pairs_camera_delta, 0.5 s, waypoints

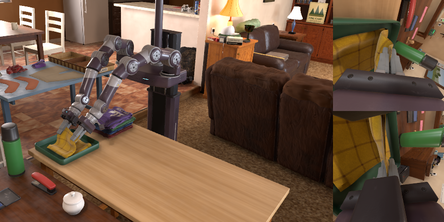R -575 119 1729, -42 82 -38, -33 -53 -78, 7. L -481 147 1658, -57 77 -30, -33 -54 -77, 7. Base. Camera 1711, 5 -91 -40

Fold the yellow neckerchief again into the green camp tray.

R: position x=+12 y=+13 z=+25 rotation rx=+3.0 ry=+0.9 rz=-1.6 grip=-2 | L: position x=+12 y=+13 z=+26 rotation rx=+2.9 ry=+0.8 rz=-2.5 grip=-1 | base forward=+0 left=+0 turn_left=+0.0
